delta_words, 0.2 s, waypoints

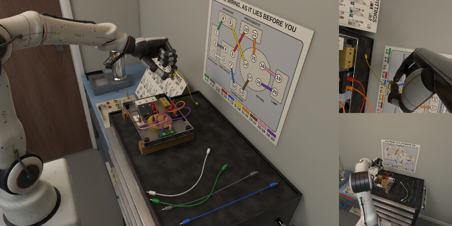R 21 520 931, 72 57 -38, 47 -1 88, 0, tips 25 53 155, 27 78 156, 9 64 89, -14 61 80, -31 59 73. Base. Camera 740, 0 60 80, 100 0 0

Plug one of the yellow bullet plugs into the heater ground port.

R left 50 down 30 near 60 tipnear 1 cw 28 tipleft 1t500503498i501496498m500500500r500500500l500500501 B501500500
